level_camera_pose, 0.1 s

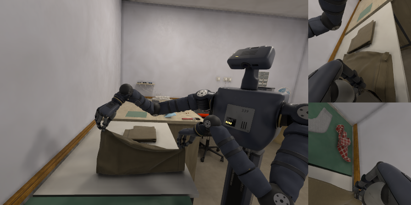R -232 278 666, -31 95 5, -40 -8 -91, 0, tips 13 44 124, 22 53 126, 1 51 127, -13 47 122, -28 49 109. L 185 376 704, -18 98 6, 54 16 -83, 0, tips 10 -51 120, 21 -56 126, 4 -59 128, -13 -47 122, -28 -49 109. Base. Camera 532, 1 20 98, 100 -6 0
R442570417469595505460492409000t500500500i500500500m500500500r500500500l500500500 L546594426482598506554516417000t500500500i500500500m500500500r500500500l500500500 B500500500

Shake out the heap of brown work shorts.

R442569421468595505460491409000t507535480i496475488m504487493 L546593429481598505553514416000t510478488i499523490m501516492
